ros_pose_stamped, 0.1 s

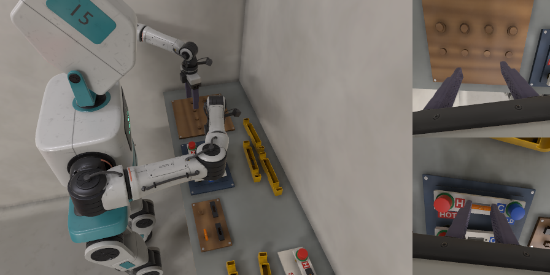R 447 74 55, 0 -6 -100, -3 -100 6, 39. L 411 374 109, 0 0 -100, 17 -99 0, 80. Base. Camera 232 -682 991, 15 67 -73, 97 -24 -2
right_pose: {position: {x: 0.4468, y: 0.0743, z: 0.0549}, orientation: {x: 0.999, y: -0.017, z: -0.002, w: 0.029}}
right_gripper: {position: 0.0393}
left_pose: {position: {x: 0.4115, y: 0.3740, z: 0.1086}, orientation: {x: -0.997, y: -0.083, z: -0.002, w: 0.002}}
left_gripper: {position: 0.0798}
base: {forward: 0.0000, left: 0.0000, turn_left: 0.000}

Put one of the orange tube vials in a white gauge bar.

right_pose: {position: {x: 0.4464, y: 0.0747, z: 0.0518}, orientation: {x: 0.999, y: -0.017, z: -0.002, w: 0.041}}
right_gripper: {position: 0.0354}
left_pose: {position: {x: 0.4113, y: 0.3742, z: 0.1085}, orientation: {x: -0.997, y: -0.083, z: -0.002, w: 0.002}}
